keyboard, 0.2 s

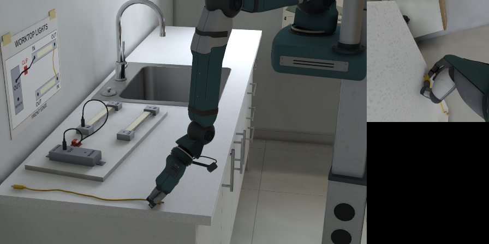R -80 820 1413, -51 85 15, -34 -3 -94, 2, tips 17 35 105, 18 59 107, 6 43 71. Base. Camera 818, 0 38 93, 100 0 0

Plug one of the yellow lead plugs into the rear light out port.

> k1 e2 l1 x2 middle 0 0 -3
